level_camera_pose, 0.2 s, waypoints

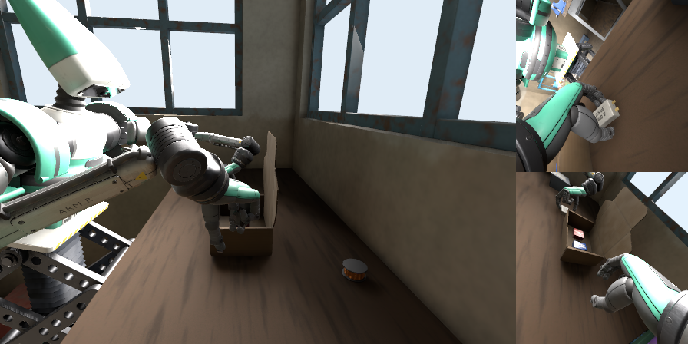R -48 225 409, 6 99 16, 42 -17 89, 40, tips 15 19 124, 23 74 125, 6 75 125, -10 40 66, -21 39 60. L -124 337 881, 3 96 -27, 99 1 12, 52, tips 15 -12 125, 24 -79 126, 6 -79 126, -10 -40 66, -21 -39 60. Base. Camera 360, 0 25 97, 100 -2 0
R488556352506599516542483589040t500500500i500500500m500500500r500500500l500500500 L469584470503596473599501512052t500500500i500500500m500500500r500500500l500500500 B500500500

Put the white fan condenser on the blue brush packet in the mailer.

R488556352506599516542483589041m499500499 L469585470503596473599501512044t500497500i500505500m500506500
